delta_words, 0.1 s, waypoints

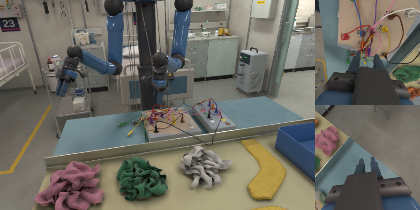R -496 376 972, -30 80 -52, -86 0 50, 21. L -13 462 1041, -8 100 -3, 35 0 -93, 40. Base. Camera 630, -1 42 91, 100 3 0

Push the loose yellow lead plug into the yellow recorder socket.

R right 1 up 1 L left 5 away 10 tipaway 0 B500500500
